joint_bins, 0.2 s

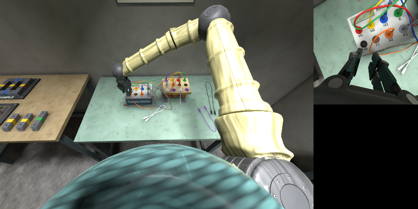R joints 107 20 56 103 83 57 138, 756 28 183, 27 0 -96, -76 -61 -21, 28. Torso joints 790. Base. Head -16 53. Camera 122 -21 810, 58 -17 -80, -28 -96 0

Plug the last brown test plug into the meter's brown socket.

110 112 137 95 165 140 158 64 128 128 128 128 128 128
